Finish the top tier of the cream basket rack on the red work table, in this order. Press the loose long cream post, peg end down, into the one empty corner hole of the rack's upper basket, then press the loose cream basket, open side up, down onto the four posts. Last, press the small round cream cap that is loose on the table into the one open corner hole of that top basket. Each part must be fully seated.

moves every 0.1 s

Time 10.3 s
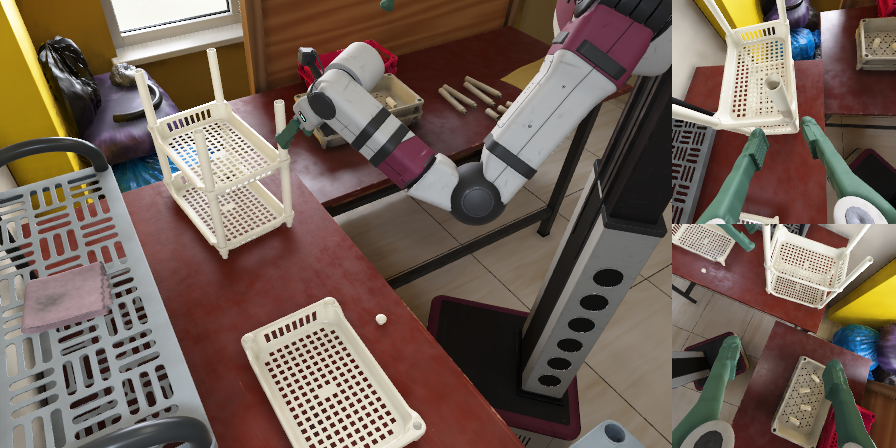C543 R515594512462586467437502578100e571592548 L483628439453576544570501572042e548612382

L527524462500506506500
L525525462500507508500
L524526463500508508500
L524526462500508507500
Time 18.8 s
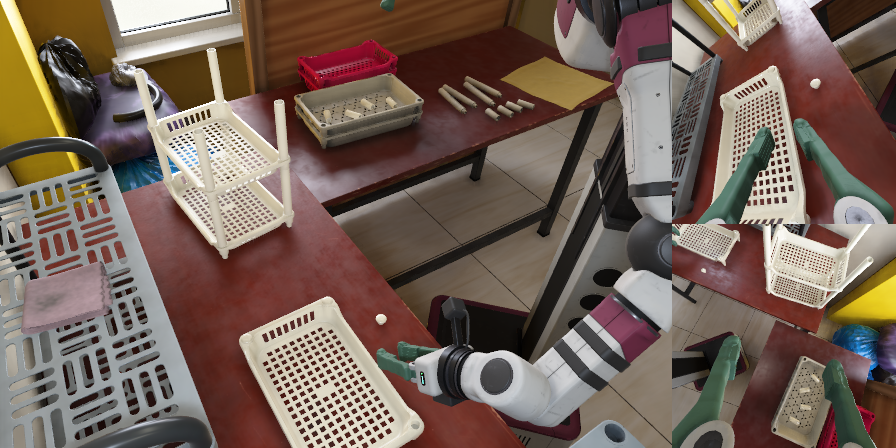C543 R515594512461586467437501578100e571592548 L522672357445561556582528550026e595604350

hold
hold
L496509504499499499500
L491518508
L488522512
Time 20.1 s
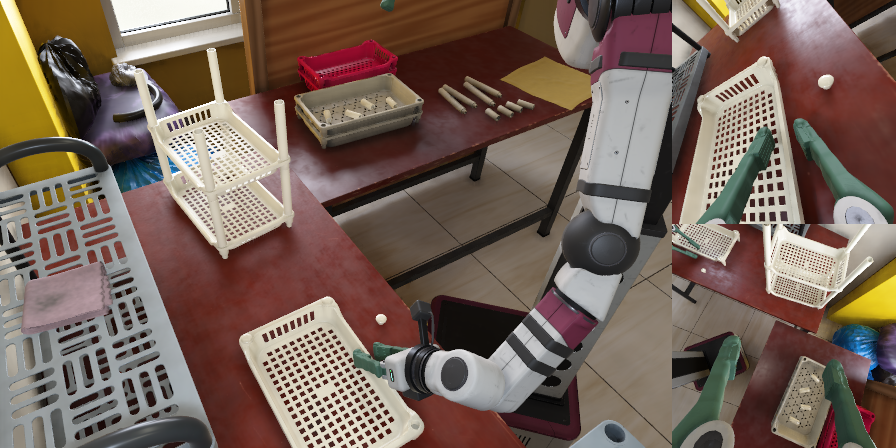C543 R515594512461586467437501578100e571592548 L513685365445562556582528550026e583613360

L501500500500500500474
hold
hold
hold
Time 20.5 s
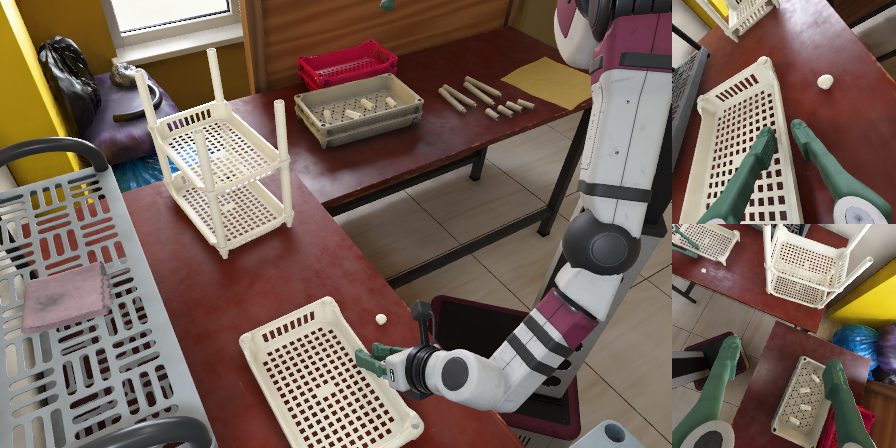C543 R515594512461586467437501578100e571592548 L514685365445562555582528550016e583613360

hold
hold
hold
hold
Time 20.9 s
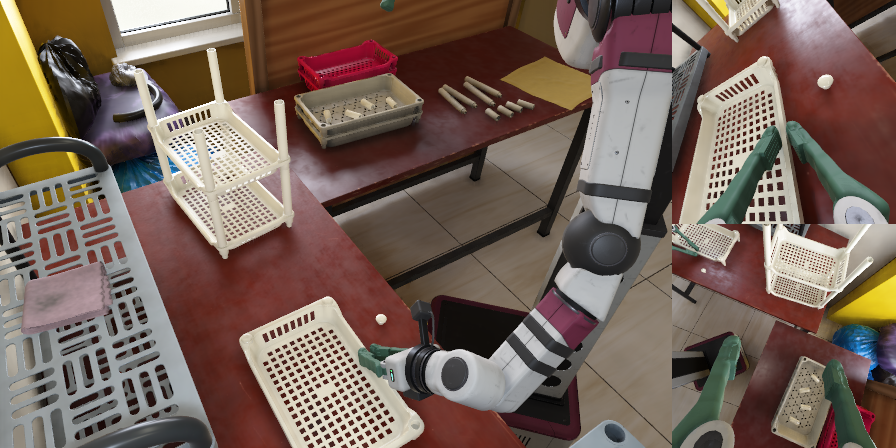C543 R515594512461586467437501578100e571592548 L514685365445562555582528550008e583613360

hold
hold
hold
hold
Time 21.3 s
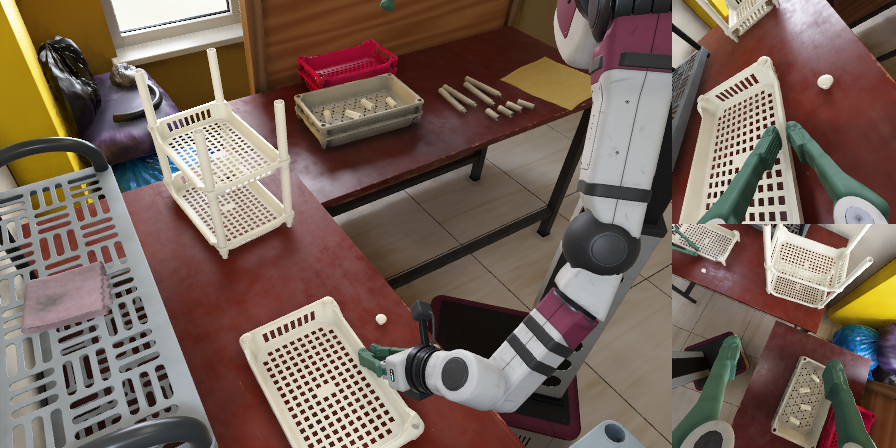C543 R515594512461586467437501578100e571592548 L514685365445562555582528550008e583613360

L499486500
L498470500
L497457502
L495448506
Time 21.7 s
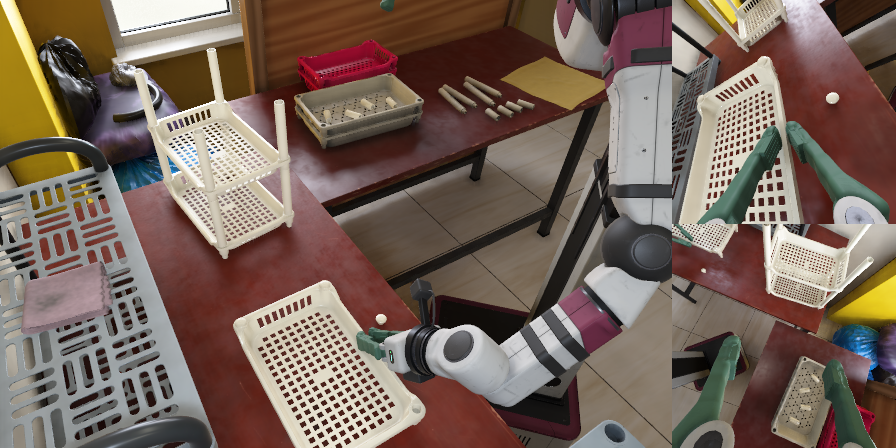C543 R515594512461586467437501578100e571592548 L512671366445563555582528550008e591607353

L492445510
L489447513
L487448516
L486449519501500501500
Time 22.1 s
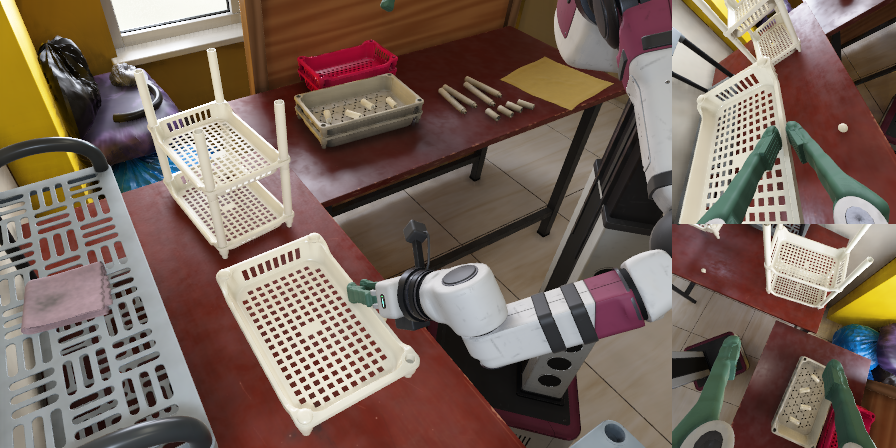C543 R515594512461586467437501578100e571592548 L508647372445563555582528550007e594594341

L484451522501499501500
L483453524501499501500
L481455527
L480457530502499501500
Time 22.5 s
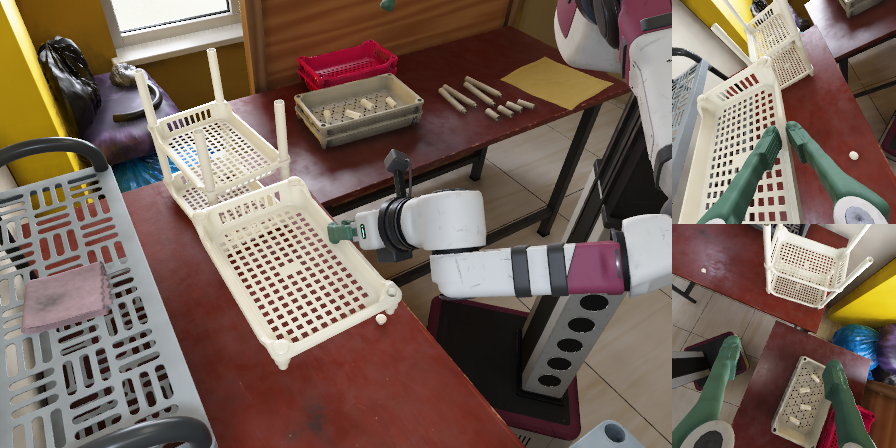C543 R515594512461586467437501578100e571592548 L500627383444562554581528552007e587580334

L479460532
L479463535502499501500
L479466538502499501500
L478468540501498501500
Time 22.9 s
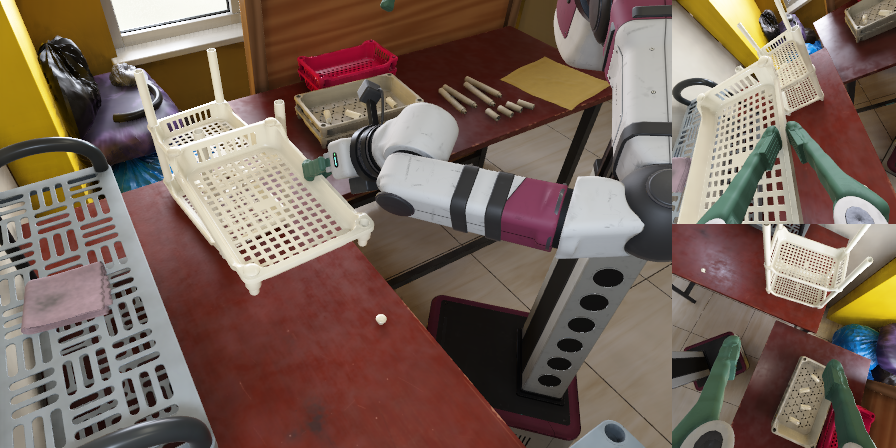C543 R515594512461586467437501578100e570592548 L491611399442560555579527554007e573576334

L477471541501498501500
L477475542501498501500
L477479545
L476481546500499500500
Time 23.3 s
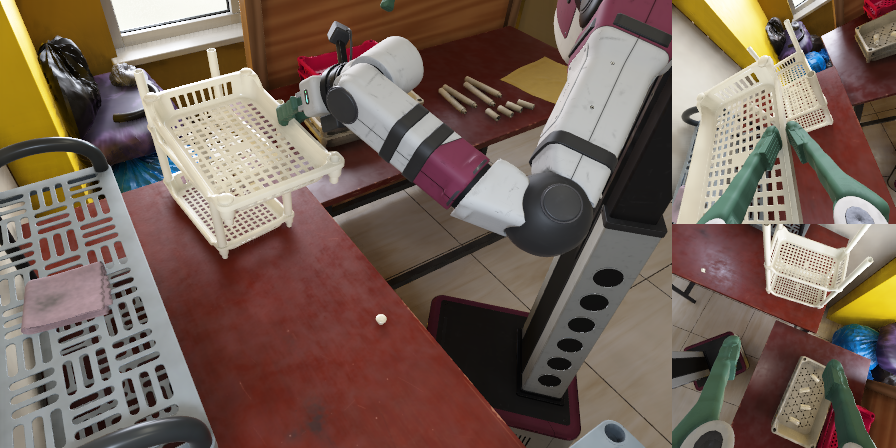C543 R515594512461586468437501578100e570592548 L482602416440559554578528557007e554588346

L476485547499499500500
L477488549499499500500
L479492549499499499500
L479495550499499499500
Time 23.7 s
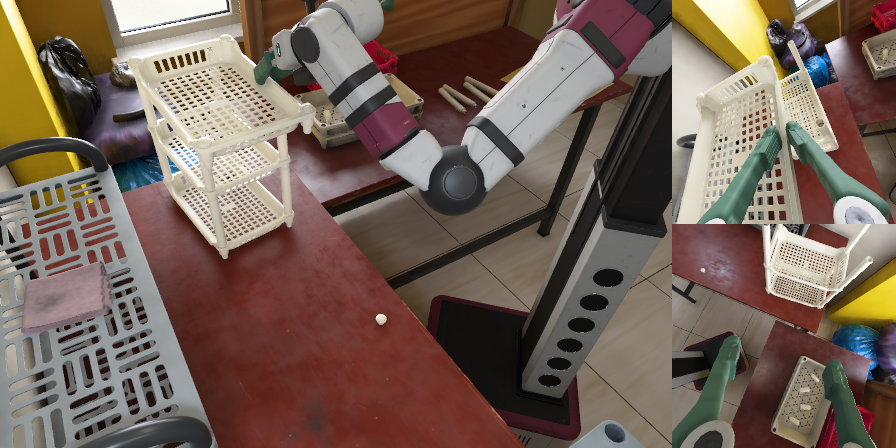C543 R515594512461586468437501578100e570592548 L470597441440561552577527558007e537598373

L479498550499499500500
L479501549499499500500
L480506549499499500500
L481510548499499500500
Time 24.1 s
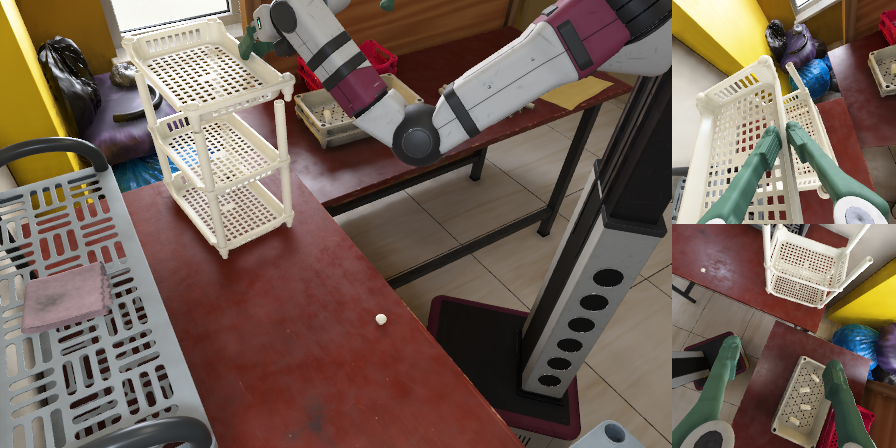C543 R515594512461586467437501578100e570592548 L461598463440563550576527559007e529599399

L483514544
L485516537500499500500
L490515524
L495512512
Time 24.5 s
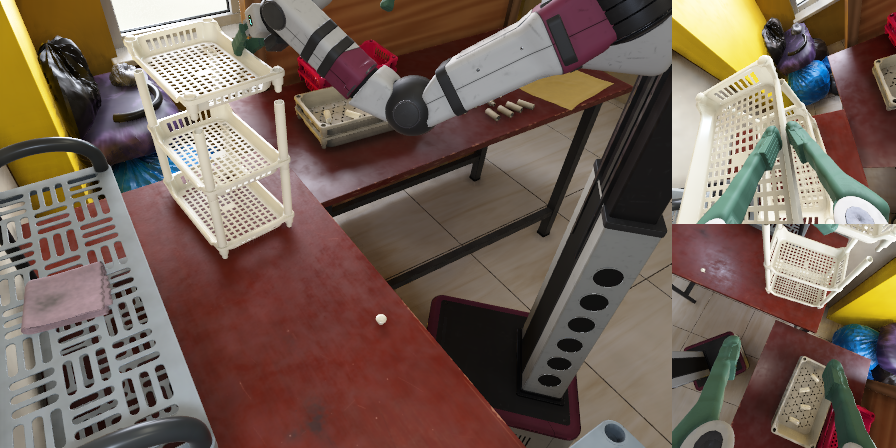C543 R515594512461586467437501578100e570592548 L456604478440563548576527559007e529597414

L498508503
L499505499500500501500
hold
hold
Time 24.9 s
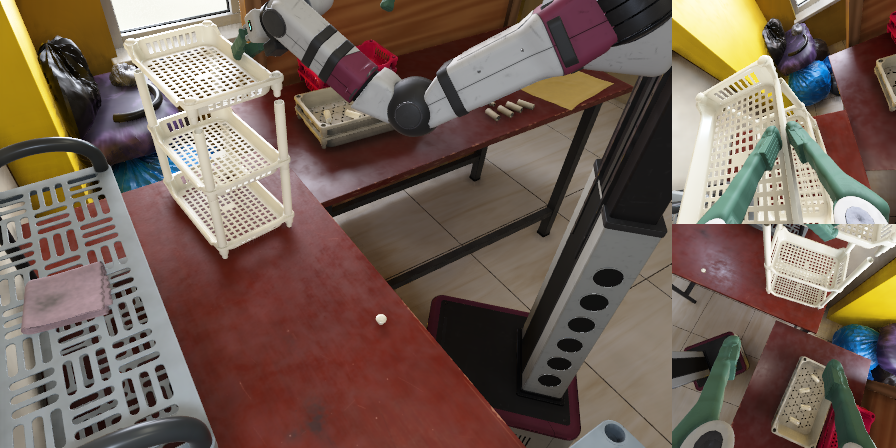C543 R515594512461586467437501578100e570592548 L455606478439563549576527559007e530597415

hold
L501501500
L501503499500499499500
L500505499
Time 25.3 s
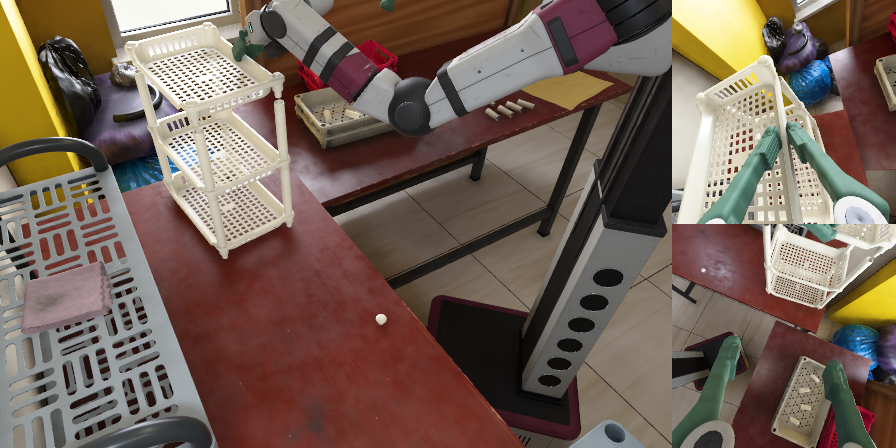C543 R515594512461586467437501578100e571592548 L455607478439563548575527560007e530598415

L500505500
L500505500
L500505500
L501505500
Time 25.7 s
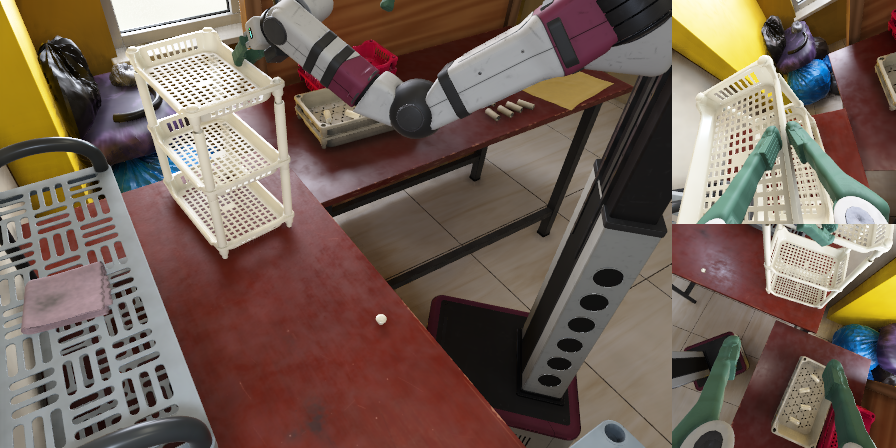C543 R515594512461586467437501578100e571592548 L455609478439563548575526560007e530598415

L501505500
L500504499
L500504499
L500504500
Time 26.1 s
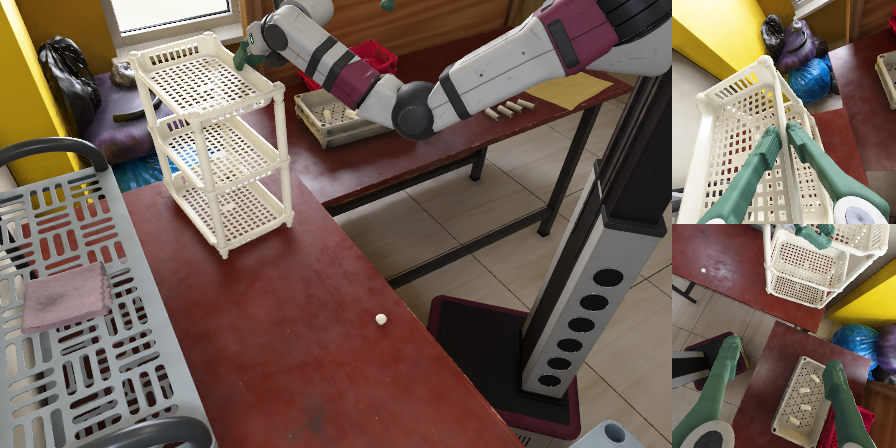C543 R515594512461586467437501578100e571592548 L455612478439563548575526560007e531599415

L500505500
hold
L501501500
hold
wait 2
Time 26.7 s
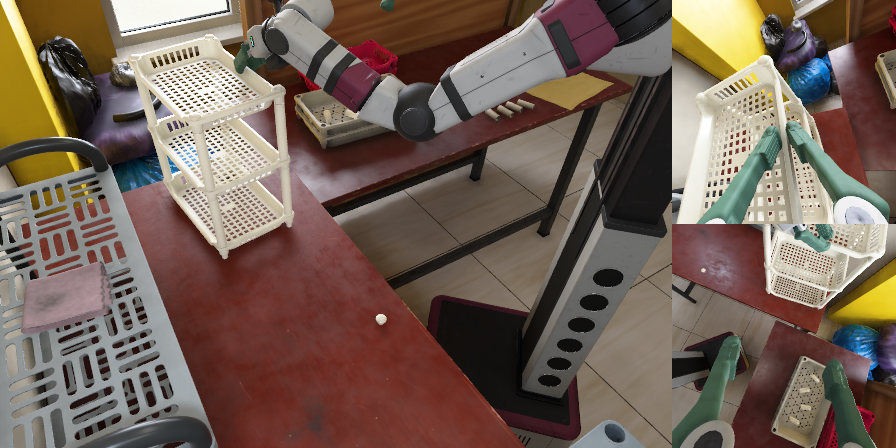C543 R515594512461586467437501578100e571592548 L455613478439563548575526560007e532600415

L500501500500500500518
hold
hold
hold
hold
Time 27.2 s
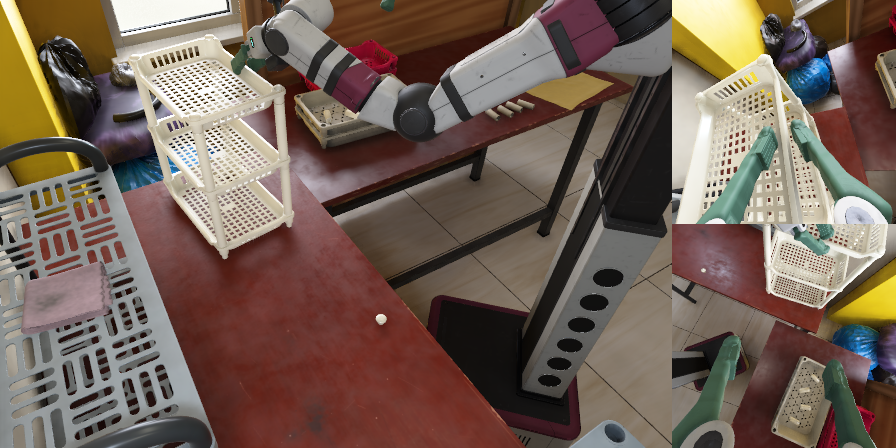C543 R515594512461586467437501578100e571592548 L455613478439563548575526560019e532600415

L500499500
hold
hold
L502493501500500500474
L504481503
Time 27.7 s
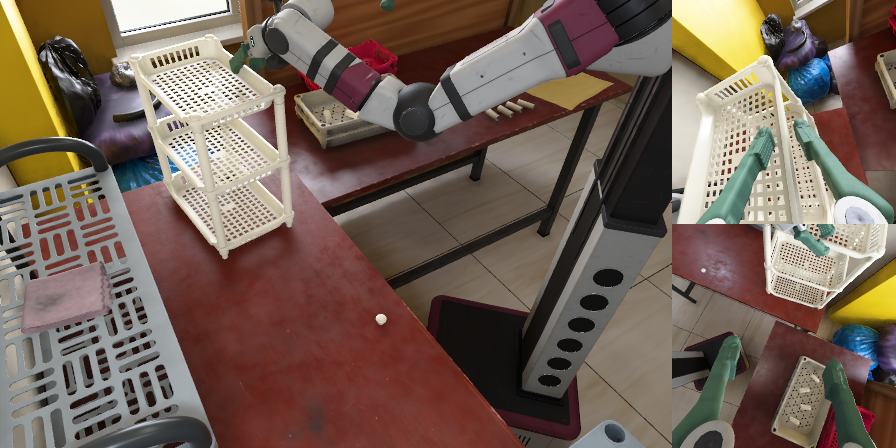C543 R515594512461586467437501578100e571592548 L455613478439563548575526560025e532600415

L502471501
L497467495500499498500
L487474486500498497500
L476488476500498496500
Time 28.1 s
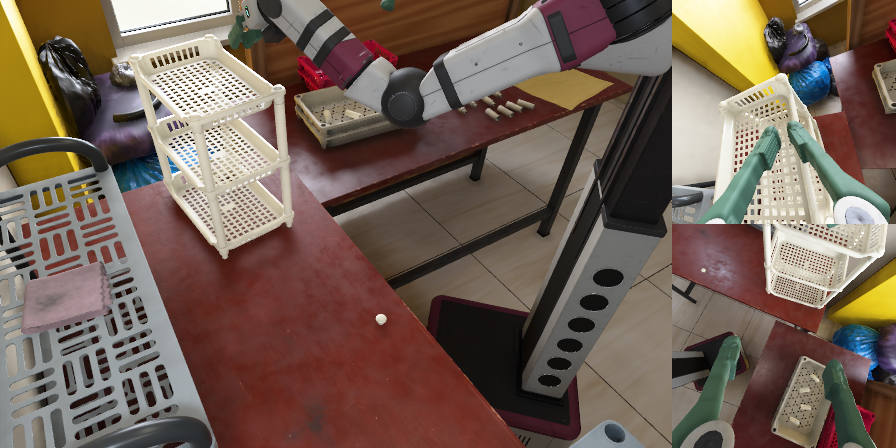C543 R515594512461586467437501578100e571592548 L454599476440565547575525561006e526593414

L471504472501499496500
L472518473501498497500
L478527479500498497500
L485530487
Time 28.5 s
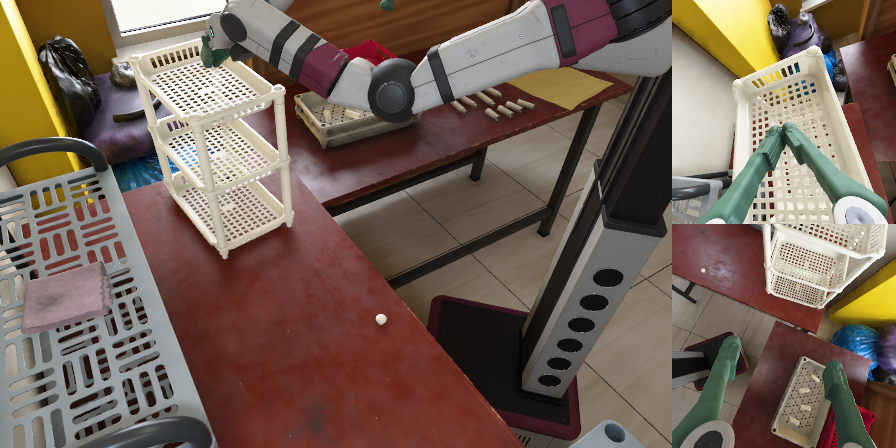C543 R515594511461586467437501578100e571592548 L442606465443568546575520563000e521587408

L492527493500499500500
L496520497
L499514499500500500500
L500511499
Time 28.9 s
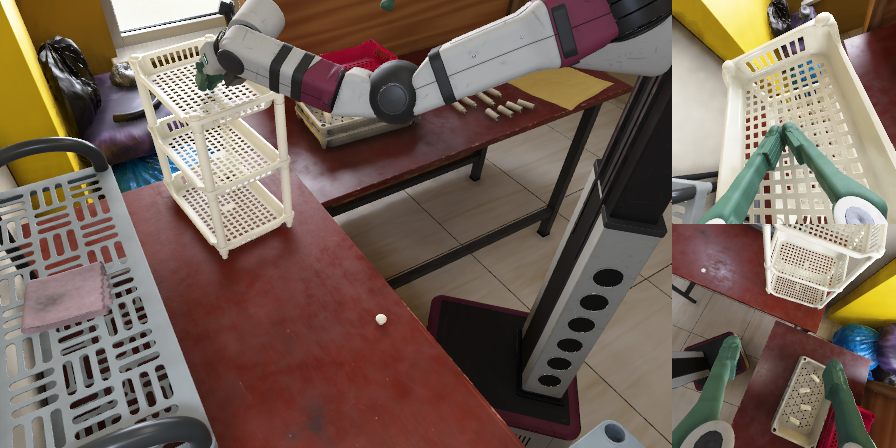C543 R515594512461586467437501578100e571592548 L439615463443568546575519564000e521588408

L501510500
L501514500
L500516500
hold
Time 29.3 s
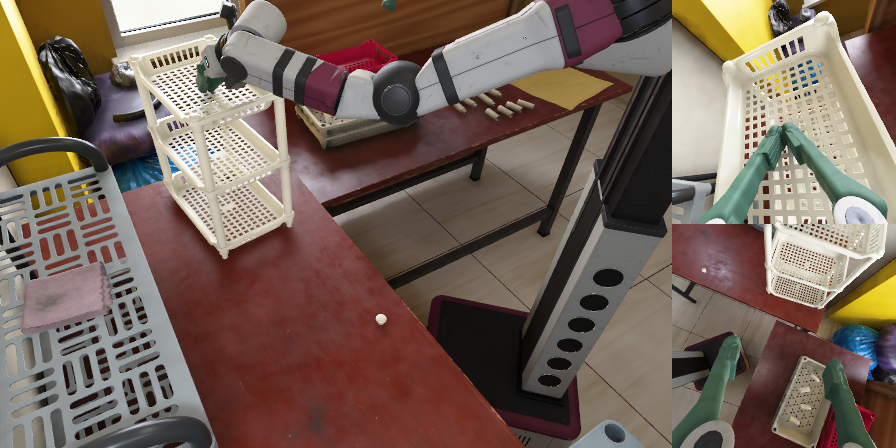C543 R516594512461586467437501578100e571592548 L439615463442567547574520564000e522588408

hold
hold
L500493500499500498500
L501472499500500499500
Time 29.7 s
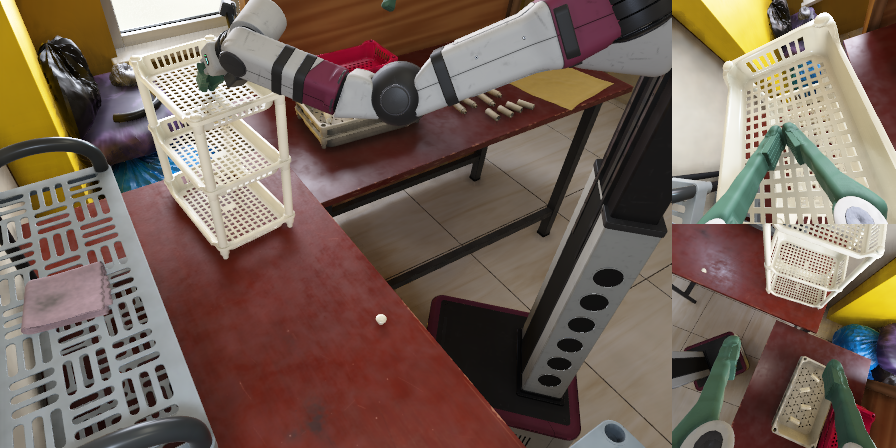C543 R515594512461586467437501578100e571592548 L439612463442567546574520564000e522588408

L503454496501499501500
L511455489501497500500
L524467478502495499500
L535483467502493497536
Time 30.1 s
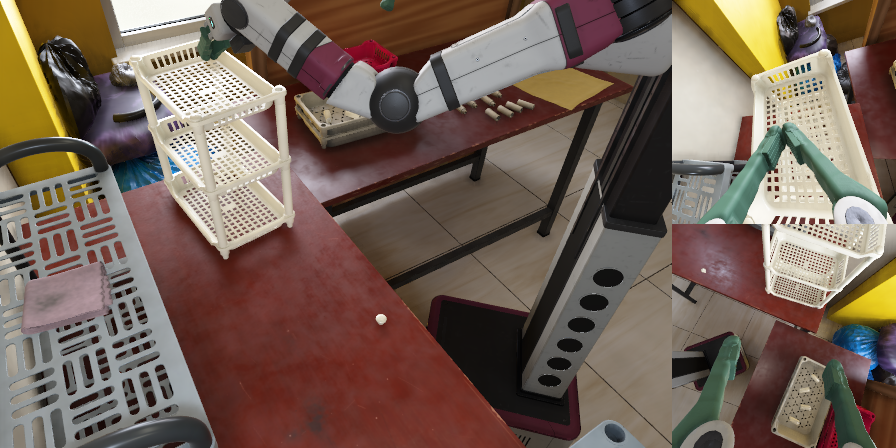C543 R515594512461586467437502578100e570592548 L446596456440566544570518569000e521587402

L538496463502493497500
L538504463502495497500
L538509464502495497500
L539512464502495498500
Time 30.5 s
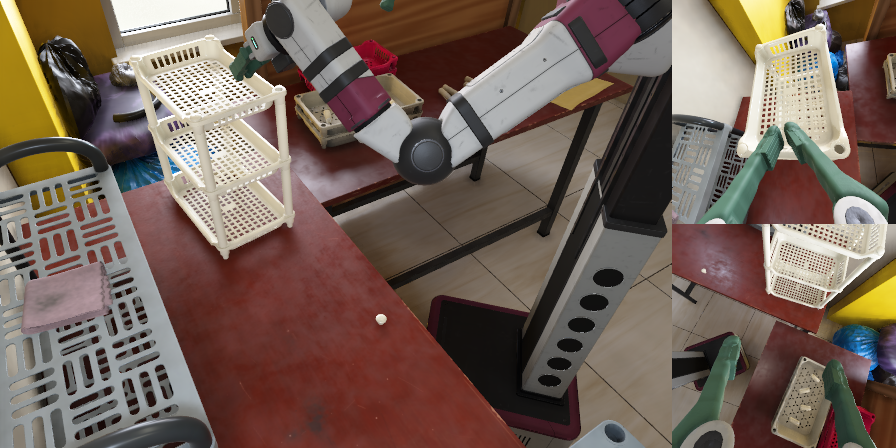C543 R515594512462586467437502578100e570592548 L461597441438567541565514575003e529595384

L539516465502495498500
L539519466502495497500
L538522467502495497500
L537524468501495497500
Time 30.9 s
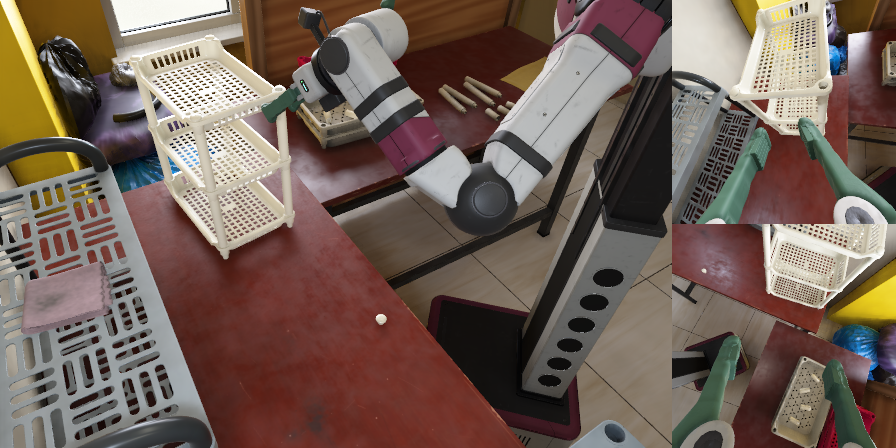C543 R515594512462586467437502578100e571592548 L480606424437568538558509581036e543599364

L536527469501494497500
L535529470501493497500
L534531471501493496500
L533532472501493496500
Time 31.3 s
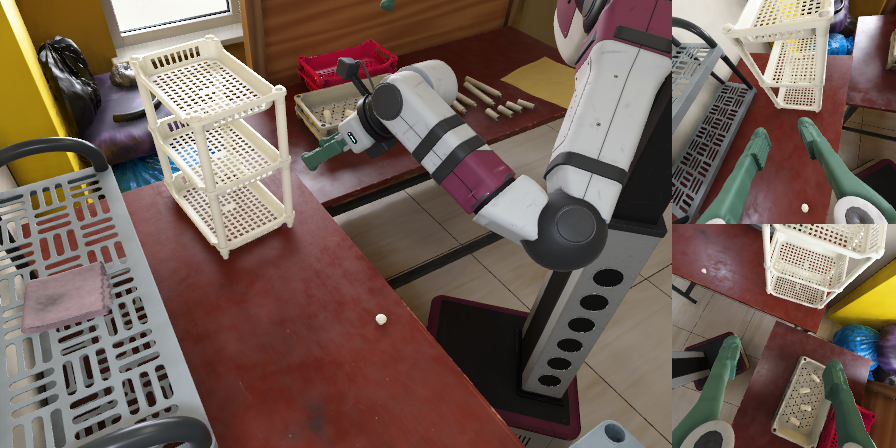C543 R515594512462586467437502578100e571592548 L495619411436570532550505587036e562596348

L532534473500492497500
L531536475500492497500
L530538476500493497500
L530539476500492497500
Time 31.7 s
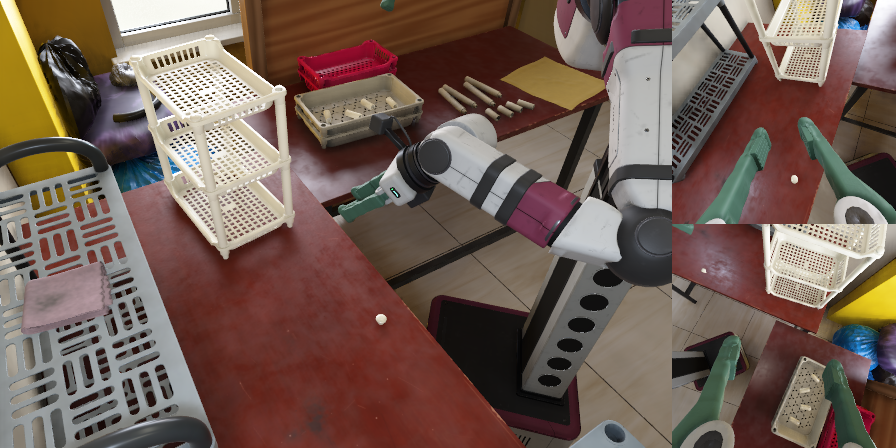C543 R515594512462586467437502578100e571592548 L508635400436572525539503592036e581594341

L529540477500492497500
L527541479500493497500
L525542480500493497500
L524544481501493497500
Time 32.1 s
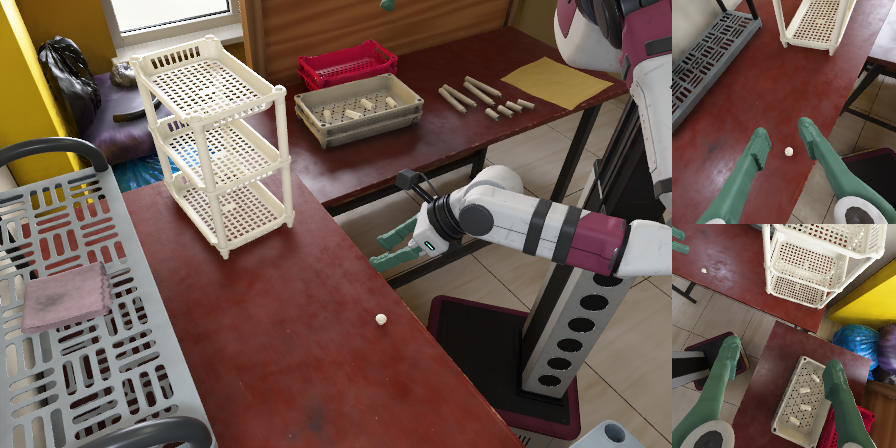C543 R515594512461586467437501578100e570592548 L520654390436575518529501596036e600597344

L523544482501493497500
L520543485500494497500
L514535489500496498500
L509524494
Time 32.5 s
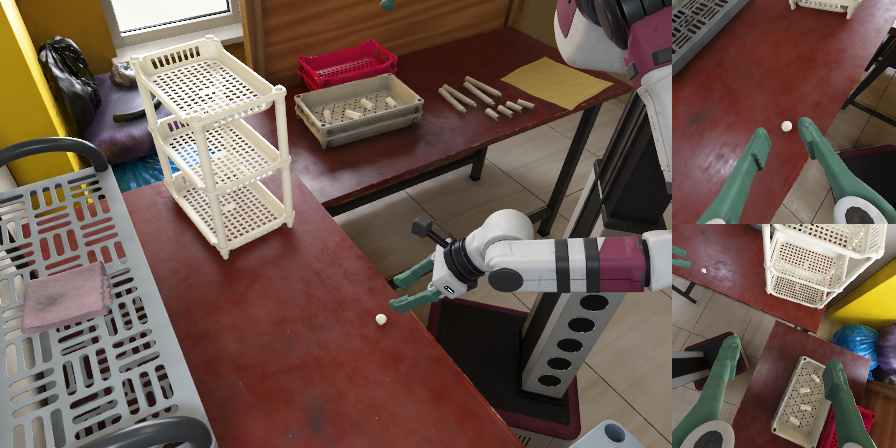C543 R515594512461586467437501578100e570592548 L527671384437577514521500598036e611603353

L504513497
L501505499
hold
L499500500
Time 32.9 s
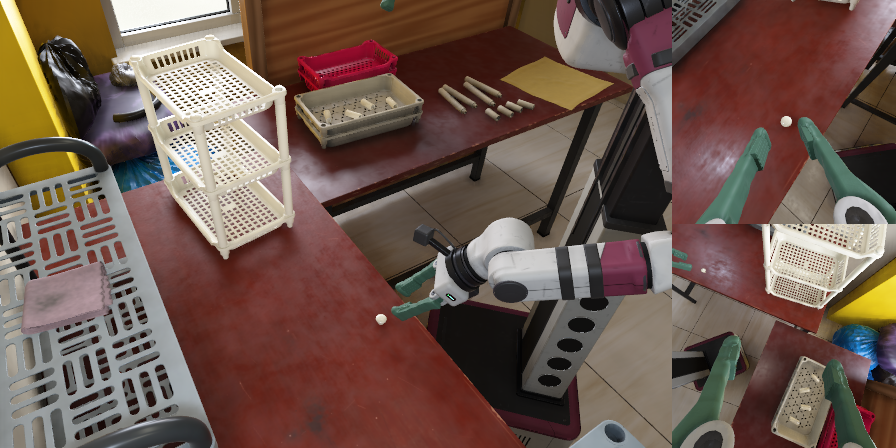C543 R515594512461586467437501578100e571592548 L528673384437577514521500598036e612604355

hold
L500500500
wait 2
L496510501
L491520502
